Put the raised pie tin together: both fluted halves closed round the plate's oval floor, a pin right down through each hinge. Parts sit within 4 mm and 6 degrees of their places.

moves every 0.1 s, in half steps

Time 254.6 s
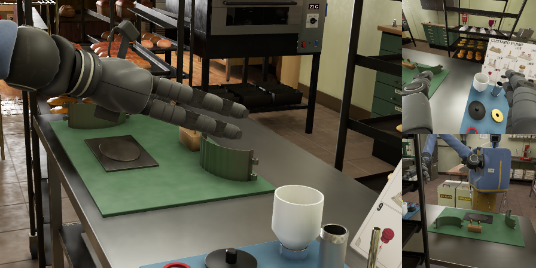C519 R499559456577536552557496418152t500408677i515590678m485590678e363451375

R499498502
B499501501
B498502502
B496504504
B495506506
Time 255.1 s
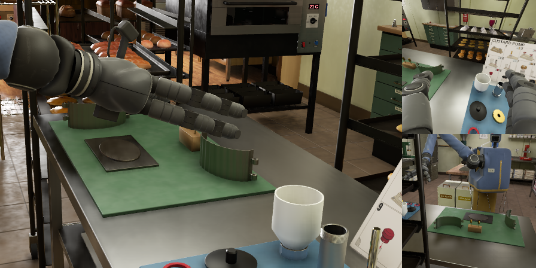C519 R498559458577536553558496419152t500408677i515590678m485590678e363451376

B494506507
B494505506
B495504504
hold
R499498502
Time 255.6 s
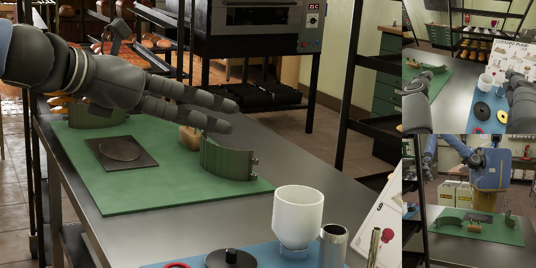C519 R496559461576536554559496419152t500408677i515590678m485590678e362451377

hold
hold
hold
hold
hold
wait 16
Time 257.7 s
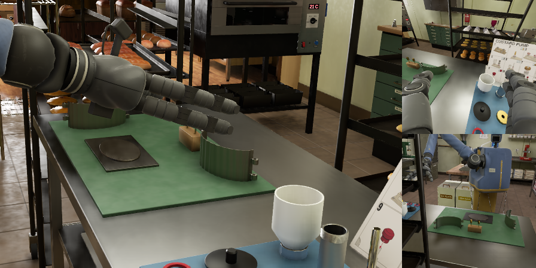C519 R496559461576536554559496419152t500408677i515590678m485590678e362451377

B500500497
B500500485
B500500467
B500500451
B500500443
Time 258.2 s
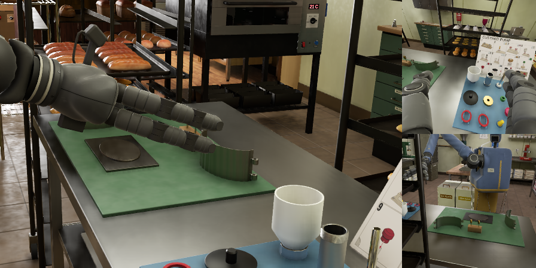C519 R489559439581536546550496413152t500408677i515590678m485590678e349451371

B500500444
B500500453
B500500468
hold
hold
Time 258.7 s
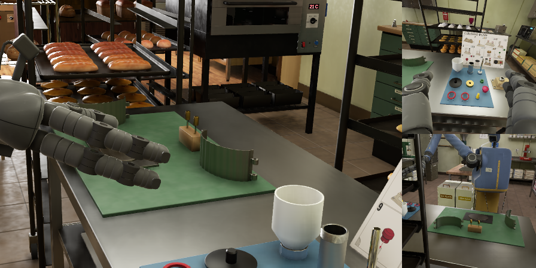C519 R478559415586536536540496408152t500408677i515590678m485590678e328451363

hold
hold
hold
R500500514500498500500t500501500i500499500m500499500
R505506529502498500500t500510500i500490500m500490500
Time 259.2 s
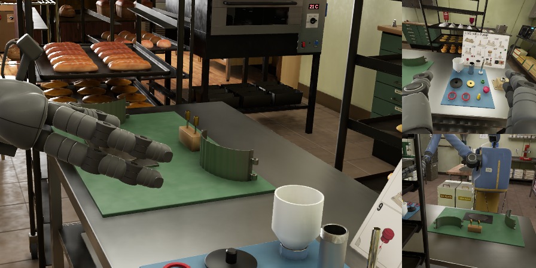C519 R478560417586536537540496409152t500409677i515589678m485589678e329452363

R513516555504496501500t500512500i500488500m500488500
R518524576506492503500t500511499i500489499m500489499
R523528593508490503500t500508499i500490499m500490499
R523530601510490504500t500506500i500489500m500489500
R523532605510490504500t500506500i500488500m500488500
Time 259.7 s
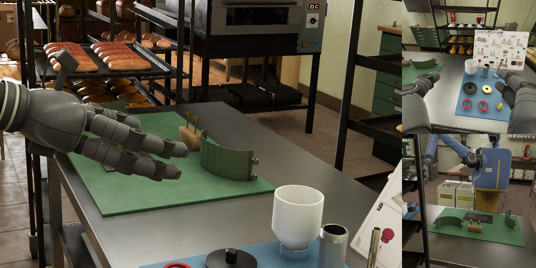C519 R484567438582535545547504412121t500426677i515569678m485569678e344459358

R523532605510490502500t500506500i500488500m500488500
R523530605508488501500t500507500i500488500m500488500
R523530603508488503500t500508500i500488500m500488500
R523530603510490504500t500509500i500488500m500488500
R521530603510490504500t500509500i500488500m500488500
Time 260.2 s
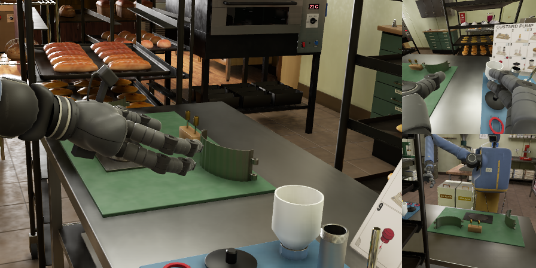C519 R491576466576533555555512417091t500437677i515551678m485551678e367476354

R521530603510490502500t500509500i500488500m500488500
R523530603508492503500t500509500i500488500m500488500
R525528604505496505500t500509500i500488500m500488500
R527526602503502509500t500511500i500488500m500488500
R530524598500510510500t500512500i500495500m500495500
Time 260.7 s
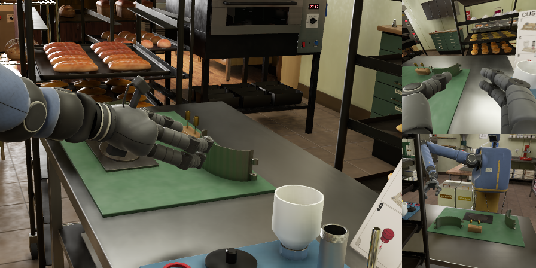C519 R499585493573534559556519420058t500452677i515533678m485533678e390501354

R531520594496516511500t500512500i500495500m500495500
R527514580494518513500t500512500i500496500m500496500
R522508561494518511500t500512500
R518504548494518511500t500504499i500496499m500496499
R517504545494516511500t500503500i500499500m500499500
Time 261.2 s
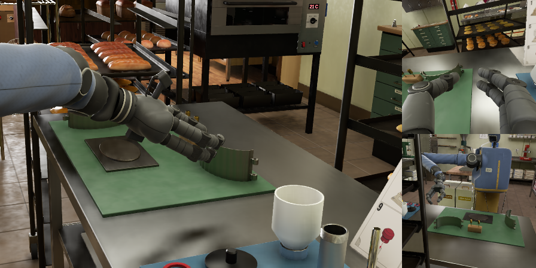C519 R506589511577544546541521411038t500467676i515528678m485528678e411531362

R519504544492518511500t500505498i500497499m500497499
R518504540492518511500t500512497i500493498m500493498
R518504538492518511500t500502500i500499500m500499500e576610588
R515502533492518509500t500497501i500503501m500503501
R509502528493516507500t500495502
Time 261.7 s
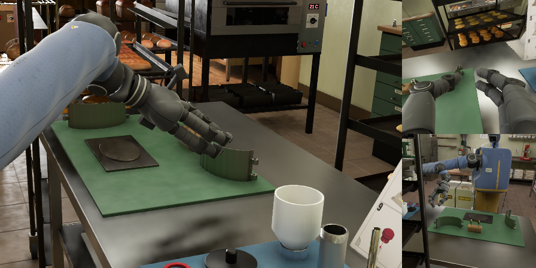C519 R511591520579553532526518405033t500471676i515527677m485527677e430559382

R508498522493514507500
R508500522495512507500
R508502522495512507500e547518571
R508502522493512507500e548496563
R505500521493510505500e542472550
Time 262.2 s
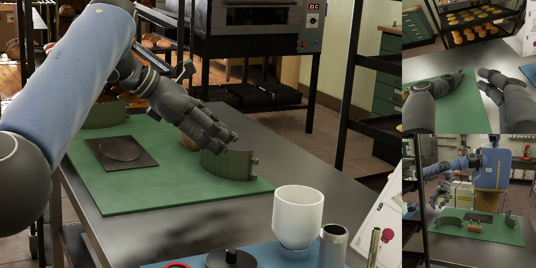C519 R514592525578558523517516403035t500470677i515528678m485528678e443566401

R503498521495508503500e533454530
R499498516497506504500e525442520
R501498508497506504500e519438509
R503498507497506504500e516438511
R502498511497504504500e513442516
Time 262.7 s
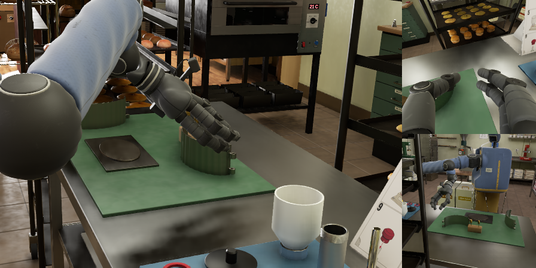C519 R516593528578561516510513401035t500470677i515528678m485528678e451551408

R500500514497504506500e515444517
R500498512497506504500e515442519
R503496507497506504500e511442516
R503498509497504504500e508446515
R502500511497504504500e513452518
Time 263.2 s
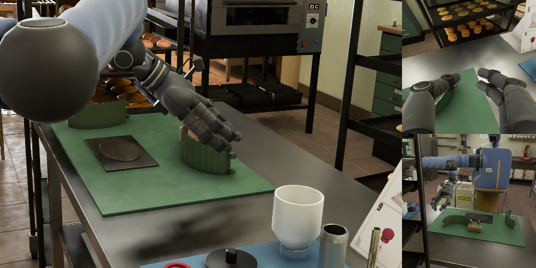C519 R517593530577563511505512401035t500470677i515528678m485528678e455536414

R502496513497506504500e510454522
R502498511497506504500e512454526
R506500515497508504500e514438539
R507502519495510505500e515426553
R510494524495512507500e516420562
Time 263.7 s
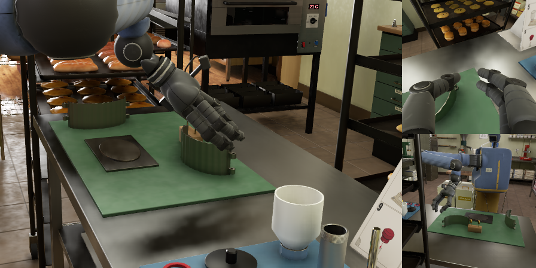C519 R520594534575566504498509400035t500470677i515528678m485528678e459519424

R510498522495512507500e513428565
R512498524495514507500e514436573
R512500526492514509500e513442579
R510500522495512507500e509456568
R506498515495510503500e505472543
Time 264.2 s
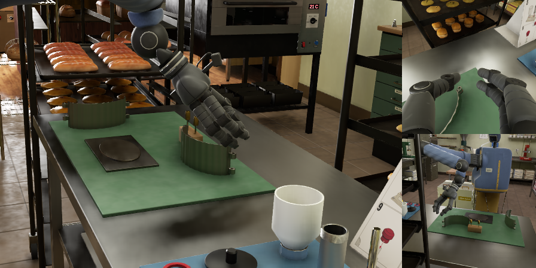C519 R523595539570571492486504401035t500470677i515528678m485528678e462502443

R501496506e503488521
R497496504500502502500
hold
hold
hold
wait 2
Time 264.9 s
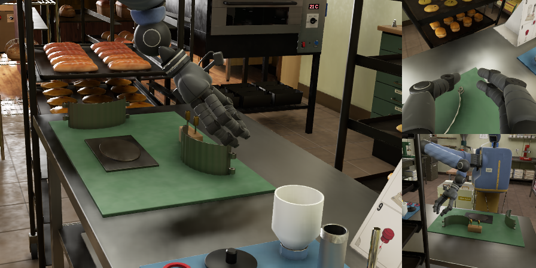C519 R523595540570571491484503401035t500470677i515528678m485528678e462500447

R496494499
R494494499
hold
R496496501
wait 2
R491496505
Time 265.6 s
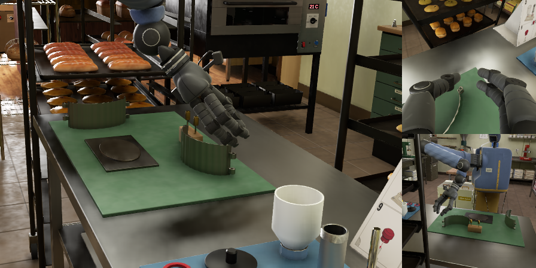C519 R523595540570571491484503401035t500470677i515528678m485528678e462500447

R482496509e500490512
R470496519e499476530
R458496529e497462542
R455498529e494456546
R459496526e492456545
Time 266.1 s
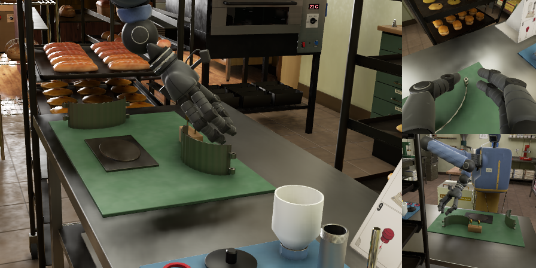C519 R516595545570571491484503401035t500470677i515528678m485528678e461491455

R471496517e492462537
R480498511e494472525
R489498504e496486513
R494496501
hold
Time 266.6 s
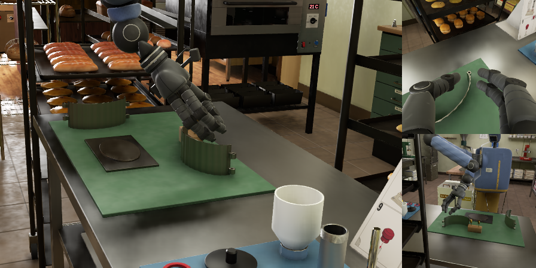C519 R512595548570571491484503401035t500470677i515528678m485528678e460484461

hold
hold
R498508500498500502500t500505500i500496500m500496500e501502504
R498520498e500498510
R498534498t500505500i500496500m500496500e501498516
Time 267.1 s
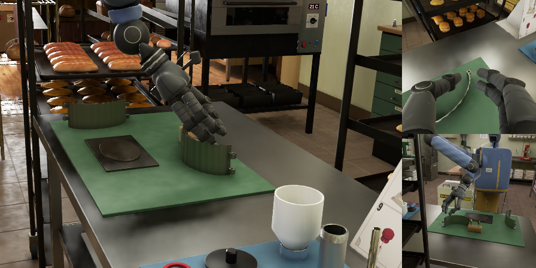C519 R512597548569572490484502401029t500474677i515525678m485525678e459483463

R499544496t500505500i500496500m500496500e506510515
R498544498t500505500i500496500m500496500
R498538500t500505500i500496500m500496500
R496526501t500505500i500496500m500496500
R496514501t500505500i500496500m500496500
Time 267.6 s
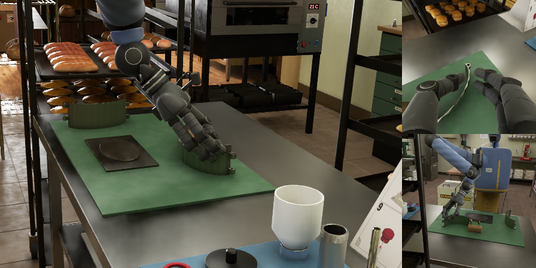C519 R512608547569572490484502401016t500481677i515520678m485520678e461486467

Rt500505500i500496500m500496500
Rt500505500i500496500m500496500
Rt500505500i500496500m500496500
R498498500t500505500i500496500m500496500
Rt500505500i500496500m500496500
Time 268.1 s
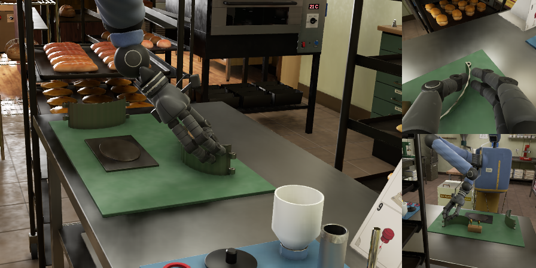C519 R512609547569572490484502401003t500489677i515514678m485514678e461487467

Ri500496500m500496500
Rt500499500i500501500m500495500
Rt500504498i500497499m500497499
Rt500513494i500491496m500492496
Rt500521490i500485494m500487494
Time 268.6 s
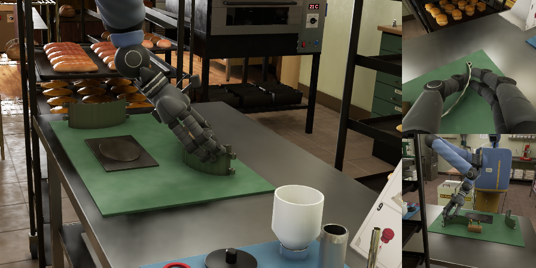C519 R512609547569572490484502401000t500491676i515512678m485511678e461487467

Rt500521489i500485493m500486493
Ri500484493m500485493
hold
hold
R496484501
R494472501
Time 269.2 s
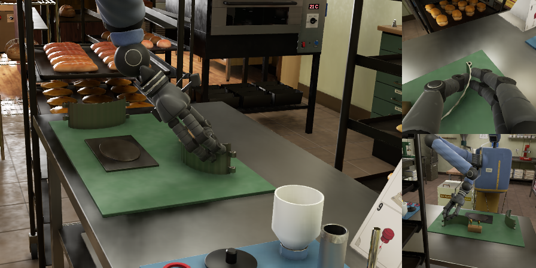C519 R512608547569572490484502401000t500492676i515511677m485511678e461486466

R475460506500504500500
R452456510502506500500e482450532
R424466519502508502500e473428564
R403480522502512502500e464420593
R395492521501514504500i500486494m500483492e467440596
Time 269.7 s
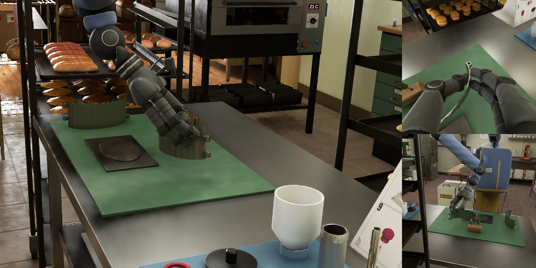C519 R495600551568572487477504403000t500492676i515511677m485512678e455472479

R395494521501514504500e476462583
R397494519501512504500
R399494519501512504500e472472582
R401494520501512504500e453454596
R405494522499512504500e433436606
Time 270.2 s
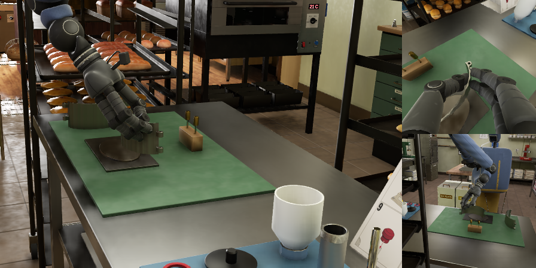C519 R470599555565574481467504406000t500492676i515511677m485512678e446460503

R413494520501512504500e422432600
R422496515501510504500e431446584
R439502510501508504500e460478554
R458512507
R477514504502504502500
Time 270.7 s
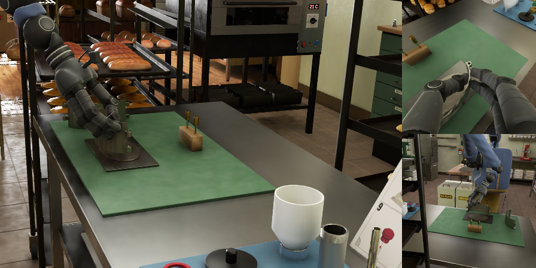C519 R454601558562575477461504408000t500492676i515510677m485512678e431449523

R489512502
R493506503
hold
R496496501
hold
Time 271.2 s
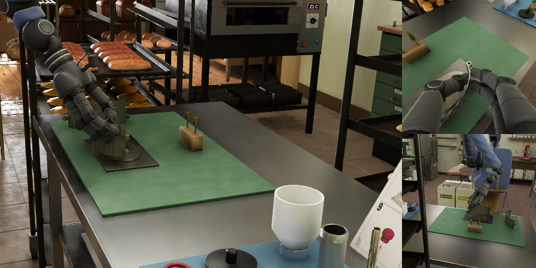C519 R453602559562575476460504409000t500492676i515511677m485512678e432451525

hold
R500502502504500501500i500487495
R504508503508500499500
R506514503508500499500
R506514503508500499500
